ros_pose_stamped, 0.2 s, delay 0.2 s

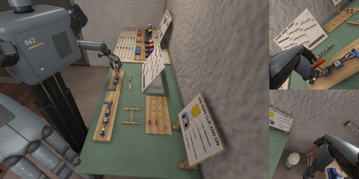R 477 -282 532, 0 0 -100, 100 0 0, 96, tips 17 -13 122, 29 106 123, 6 107 125, -18 107 121. L 70 497 135, 0 0 -100, -90 -43 0, 29, tips 17 -24 124, 26 -70 124, 6 -69 124, -13 -40 66. Base. Camera 671 -299 794, -34 65 -68, 88 47 2
right_pose: {position: {x: 0.4771, y: -0.2818, z: 0.5322}, orientation: {x: 0.707, y: 0.707, z: -0.001, w: 0.000}}
right_gripper: {position: 0.0960}
right_thumb: {thumb_x: 0.0168, thumb_y: -0.0127, thumb_z: 0.1219}
right_index: {index_x: 0.0291, index_y: 0.1060, index_z: 0.1235}
right_middle: {middle_x: 0.0056, middle_y: 0.1070, middle_z: 0.1246}
right_ring: {ring_x: -0.0180, ring_y: 0.1068, ring_z: 0.1211}
left_pose: {position: {x: 0.0696, y: 0.4970, z: 0.1347}, orientation: {x: 0.846, y: -0.533, z: -0.001, w: 0.001}}
left_gripper: {position: 0.0292}
left_thumb: {thumb_x: 0.0169, thumb_y: -0.0241, thumb_z: 0.1237}
left_index: {index_x: 0.0256, index_y: -0.0701, index_z: 0.1243}
left_middle: {middle_x: 0.0056, middle_y: -0.0694, middle_z: 0.1244}
left_ring: {ring_x: -0.0131, ring_y: -0.0403, ring_z: 0.0664}
base: {forward: 0.0000, left: 0.0000, turn_left: 0.000}

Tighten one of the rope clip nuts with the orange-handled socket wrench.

right_pose: {position: {x: 0.4769, y: -0.2829, z: 0.5320}, orientation: {x: 0.707, y: 0.707, z: 0.000, w: 0.000}}
left_pose: {position: {x: 0.0700, y: 0.4956, z: 0.1346}, orientation: {x: 0.845, y: -0.534, z: -0.002, w: 0.000}}
left_gripper: {position: 0.0234}
left_thumb: {thumb_x: 0.0169, thumb_y: -0.0291, thumb_z: 0.1237}
left_index: {index_x: 0.0256, index_y: -0.0661, index_z: 0.1243}
left_middle: {middle_x: 0.0056, middle_y: -0.0644, middle_z: 0.1244}
left_ring: {ring_x: -0.0133, ring_y: -0.0407, ring_z: 0.0663}
base: {forward: 0.0000, left: 0.0001, turn_left: 0.000}
